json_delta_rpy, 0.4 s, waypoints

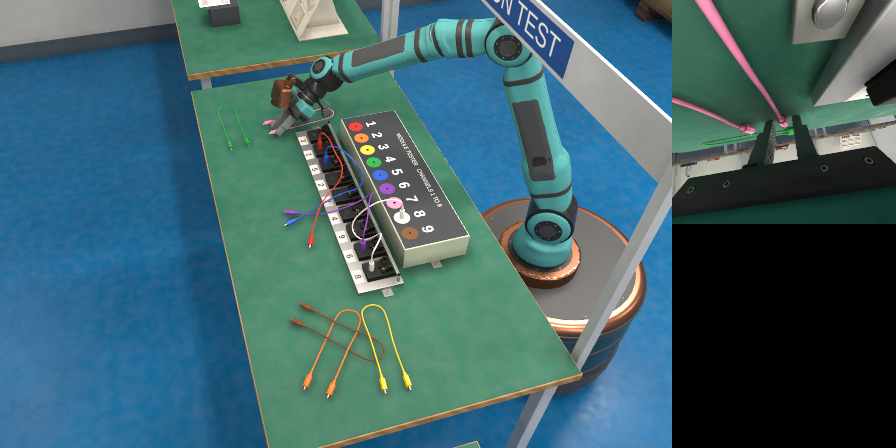R 852 -337 818, 74 21 -64, -27 96 0, 24. Base. Camera 925 1175 1962, -11 -68 -72, -99 17 0

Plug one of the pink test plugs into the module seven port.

{"arm": {"position": {"x": 0.0, "y": 0.0, "z": -2.6}, "rotation": {"roll": 0.1, "pitch": 0.0, "yaw": 0.0}}, "base": {"forward": -0.1, "left": 0.0, "turn_left": 0.0}}
